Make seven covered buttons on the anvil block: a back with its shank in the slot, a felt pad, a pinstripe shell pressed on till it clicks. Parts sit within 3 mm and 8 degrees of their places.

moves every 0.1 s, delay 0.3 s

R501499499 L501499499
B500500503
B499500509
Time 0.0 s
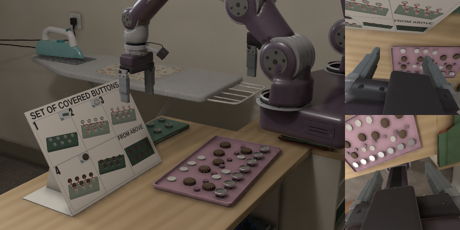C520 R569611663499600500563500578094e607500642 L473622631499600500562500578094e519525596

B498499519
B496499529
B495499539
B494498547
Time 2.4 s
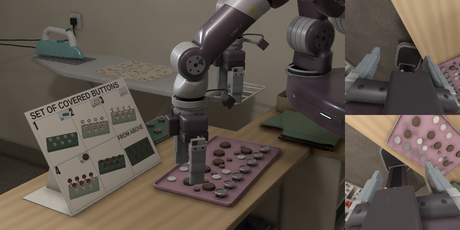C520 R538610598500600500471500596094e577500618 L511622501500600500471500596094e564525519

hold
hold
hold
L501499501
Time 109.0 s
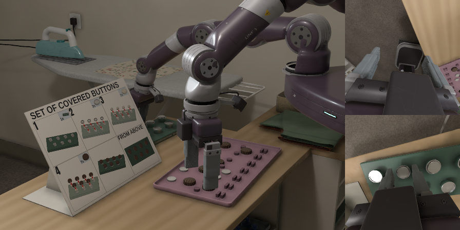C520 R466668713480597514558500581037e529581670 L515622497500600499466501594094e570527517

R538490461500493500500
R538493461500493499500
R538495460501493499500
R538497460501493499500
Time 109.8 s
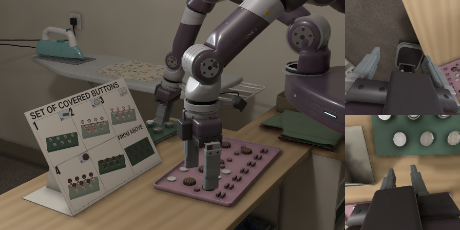C520 R492659685477596513544498590034e534544661 L515622497500600499466501594094e570527517

R538502460500493500500
R538503460500493500500
R538504460499493500500
R538504461499493500500
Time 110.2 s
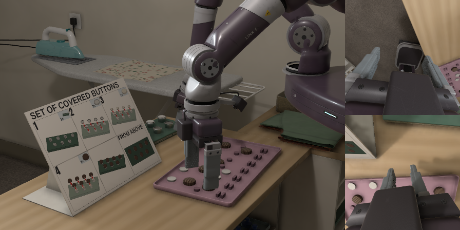C520 R507659668476596512535497594034e536537654 L515622497500600499466501594094e570527517

R537506461498492500500
R536508461498492501500
R534511465498493501500
R530514470498493501500
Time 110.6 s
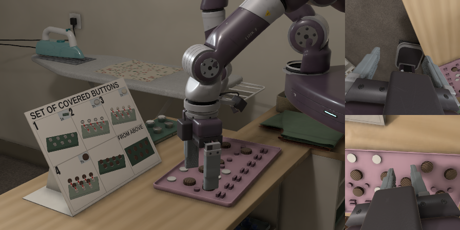C520 R523661652475596509525497597034e535537646 L515622497500600499466501594094e570527517

R523517477498494500500
R516518485499495500500
R508515493
R503512498
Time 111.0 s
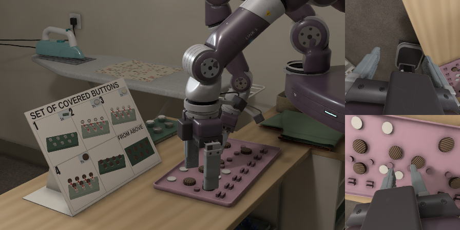C520 R536666637473596505515499599034e532545637 L515622496500600499466501594094e570527517

R501508500
R501504500
hold
hold
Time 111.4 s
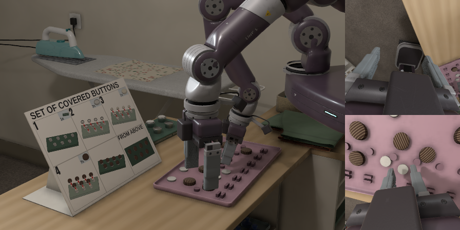C520 R539673633473596503510500599034e530554633 L515622496500600499466500594094e570527517

hold
hold
hold
R500500501
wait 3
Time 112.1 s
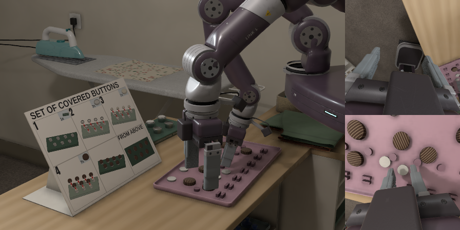C520 R539674633473596503510500599034e530556633 L515622496500600499466500594094e570527517

R500507499
R499515499
R500515499
R500509499
R501504500
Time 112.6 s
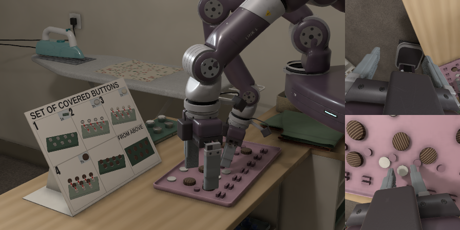C520 R539675633473596503510500599034e529557633 L516622496500600499466500594094e570527517

R502502500
hold
hold
hold
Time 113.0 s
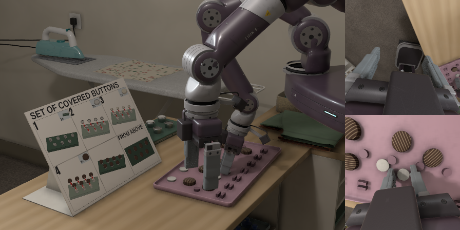C520 R538680632473596503510500599034e528562633 L515622496500600499466500594094e570527517

R500499500500500500497
R500499500500500500496
hold
R501500500500500500497
hold
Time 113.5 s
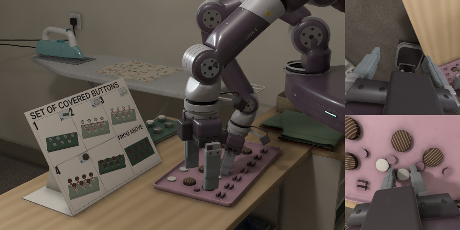C520 R538680632473596503510500599033e528562633 L515622496500600499466500594094e570527517

R501499500500500500497
hold
hold
R501494500
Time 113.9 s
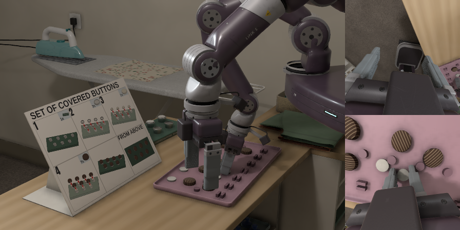C520 R538681632473596503510500599028e528562633 L515622496500600499466500594094e570527517

R501484500
R498474504
R494468510500501500500
R487467519501502500500
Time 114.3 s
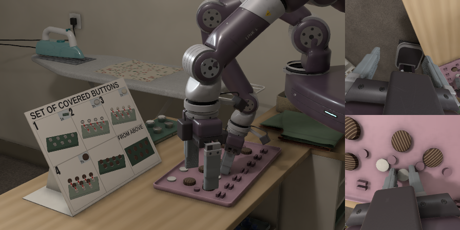C520 R538680632473596503510500599027e528561633 L515622496500600499466500594094e570527517

R479469530502503500500
R473474539503503500500
R469479543504503499500
R466483543504504499500
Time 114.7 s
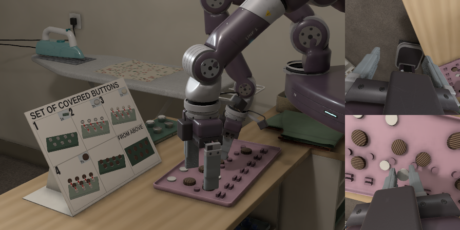C520 R536667636473596504512500599027e532547637 L516622496500600500466500594094e570527517

R464486541503504499500
R463489540502503499500
R461491539502503499500
R459493538502503500500
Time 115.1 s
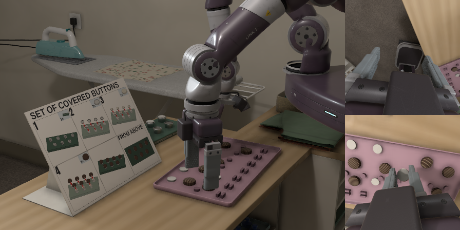C520 R524658654474596509516495599027e538535648 L515622497500600499466500594094e570527517

R458494535501503500500
R457495533500503500500
R456497532500503501500
R455498531500503502500
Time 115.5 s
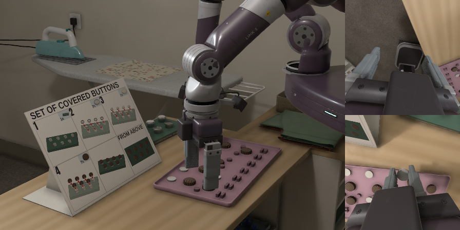C520 R507655670476596512520493598027e538534654 L515622497500600499466500594094e570527517

R454499528499503502500
R453501525498503502500
R452503522498502502500
R453505520498502502500
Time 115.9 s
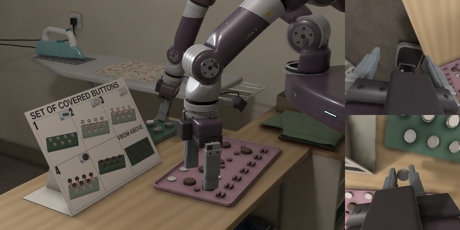C520 R488654684476596512524494597027e534540659 L515622497500600499466501594094e570527517

R456507517498503502500
R464510513
R474512509500502502500
R484513505
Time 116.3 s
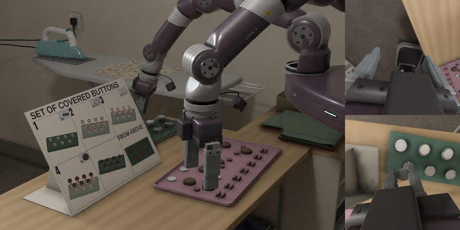C520 R468655694475596509528498596027e528555663 L515622497500600499466501594094e571527517

R494513501500501501500
R500510499
R501506499
hold
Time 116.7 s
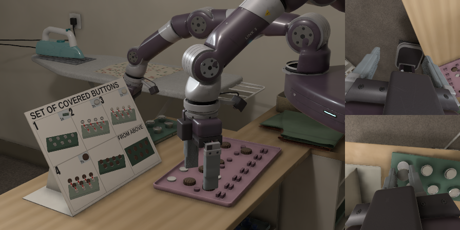C520 R456660699475596508530500595027e525574664 L515622497500600499466501594094e571527517

R501500500
hold
hold
hold
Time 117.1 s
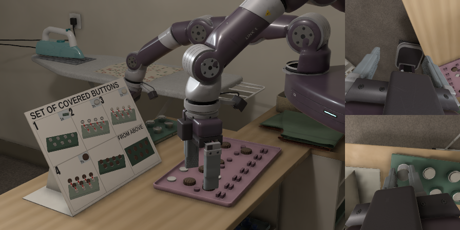C520 R455663699474596508531500595027e525578664 L515622497500600499466501594094e571527517

hold
R502498499
R502498498
hold
R502498499
hold
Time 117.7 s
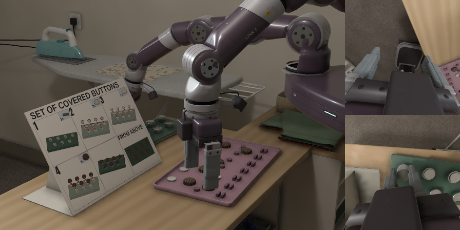C520 R455663699474596508531500595027e525578664 L515622497500600499466501594094e571527517

R502498499
R502499499
R501504499
R501510500
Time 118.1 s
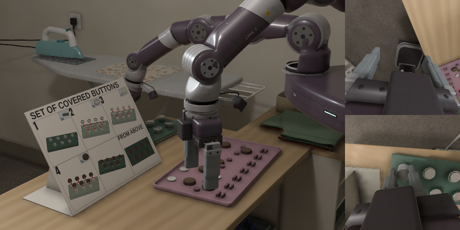C520 R455663699474596508531500595027e525578664 L515622497500600499466501594094e571527517

R501512500
R501512500
R501510499
R502509499
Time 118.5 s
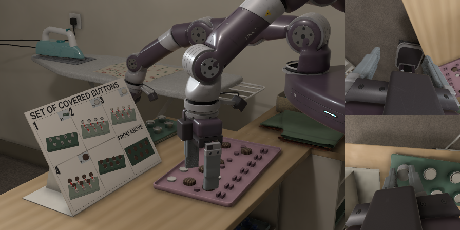C520 R455665698474596508531500595027e525581664 L515622497500600499466501594094e571527517

R502506499
R502503499e499503500
R501501499
R501499499500500500513
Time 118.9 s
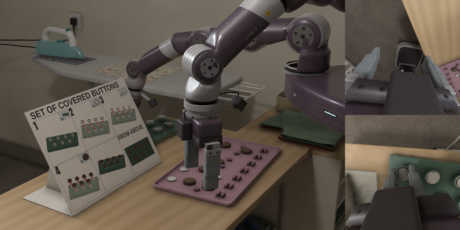C520 R455671699474596508531500595027e526588663 L515622497500600499466501594094e571527517

hold
hold
hold
hold
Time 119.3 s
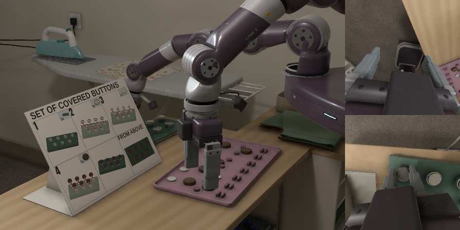C520 R455672699474596508531500595041e526589663 L515622497500600499466501594094e571528517

hold
R502488500
R504478499
R515476496500501499500
R529480492500502498500
R541484487500503496500
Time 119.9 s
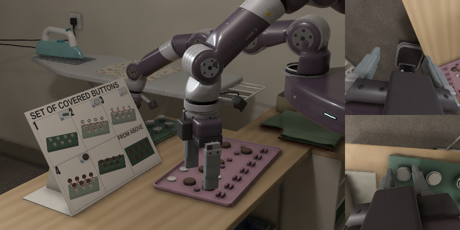C520 R455671699474596508531500595040e525587663 L515622497500600499466501594094e571528517

R549488482500504495500
R551492477499505495500
R549495473498505495500
R546497469497504494500
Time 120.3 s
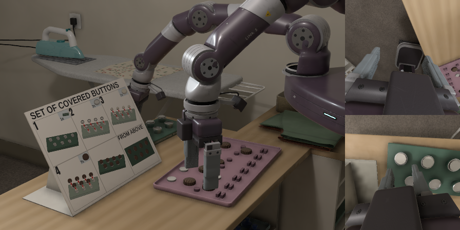C520 R465663696476597509533499594040e526565664 L515622497500600499466501594094e571528517

R543498465496504494500
R539500460496504495500
R536502457496504496500
R531503453496504496500
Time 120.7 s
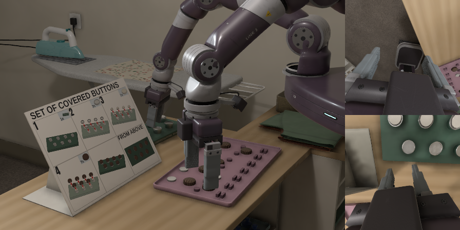C520 R487661683484598508540499592040e531547659 L515622497500600499466501594094e571528517

R526504451497505495500
R521506450498505495500
R518509449498504495500
R513511452498504495500
